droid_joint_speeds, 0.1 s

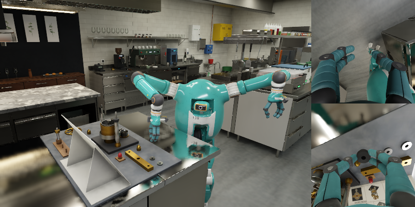R joints 115 76 -111 99 103 -74 15, 481 -339 95, 7 -13 -99, 90 43 1, 25, tips 0 -22 145, 12 19 146, -12 21 147. L joints 128 99 -104 109 -65 96 -42, 364 385 217, -1 0 -100, 27 -96 0, 40, tips 0 29 145, 12 -28 146, -12 -28 146. Torso joints 486. Base. Camera 1593 -232 658, -95 -7 -30, -8 100 0

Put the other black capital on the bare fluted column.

[0.49, 0.34, -0.17, -0.17, 0.26, -0.48, 0.00, 0.93, 0.000, 0.011, -0.010, 0.000, 0.000, 0.000, 0.000, -0.011, -0.011, 0.06, 0.05, 0.04, 0.02, 0.00, 0.05, 0.01, 0.68, 0.000, 0.000, 0.000, 0.000, 0.000, 0.000, 0.000, 0.000, 0.000, -0.011, 0.000, 0.000, 0.00]
